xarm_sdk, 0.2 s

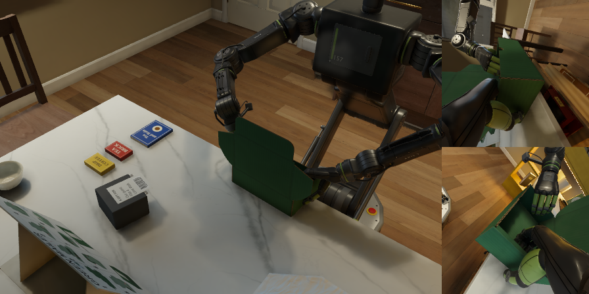R 521 -105 769, 16 -1 -99, -3 100 -2, 54, tips 15 15 124, 21 88 126, 4 79 126, -12 79 121, -28 81 109. L 535 102 777, 64 -14 -75, 6 99 -13, 8, tips 18 -38 124, 20 -60 123, 4 -61 124, -12 -62 122, -27 -64 109. Base. Camera 1386 457 1713, -61 -48 -64, -62 78 1
right.set_servo_cartesian([521.4, -105.4, 769.3, -179.1, 9.0, -178.4])
right.set_gripper_position(479)
right.move_thumb(14.6, 14.9, 124.5)
right.move_index(21.0, 88.4, 125.9)
right.move_middle(3.8, 79.5, 125.7)
right.move_ring(-12.2, 79.4, 121.5)
right.move_little(-27.8, 81.1, 109.2)
left.set_servo_cartesian([534.7, 101.9, 777.5, -170.3, 40.1, -177.1])
left.set_gripper_position(69)
left.move_thumb(18.5, -37.9, 123.9)
left.move_index(20.4, -60.5, 123.3)
left.move_middle(4.1, -60.9, 124.0)
left.move_ring(-11.9, -62.4, 121.6)
left.move_little(-27.4, -63.6, 108.9)
base.move(0.0, 0.0, 0.0)

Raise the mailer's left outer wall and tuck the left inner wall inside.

right.set_servo_cartesian([519.2, -106.9, 752.6, -176.7, 8.7, -178.0])
right.set_gripper_position(500)
right.move_thumb(14.6, 15.0, 124.5)
right.move_index(22.5, 92.3, 125.9)
right.move_middle(3.9, 79.5, 125.7)
right.move_ring(-12.1, 79.2, 121.5)
right.move_little(-27.9, 81.3, 109.2)
left.set_servo_cartesian([538.7, 99.9, 782.5, -170.4, 44.0, -176.9])
left.set_gripper_position(0)
left.move_thumb(17.2, -53.2, 118.2)
left.move_index(20.3, -60.0, 123.2)
left.move_middle(4.0, -59.2, 123.3)
left.move_ring(-11.9, -60.4, 120.5)
left.move_little(-27.2, -63.3, 109.1)
base.move(-0.1, 0.0, 0.0)
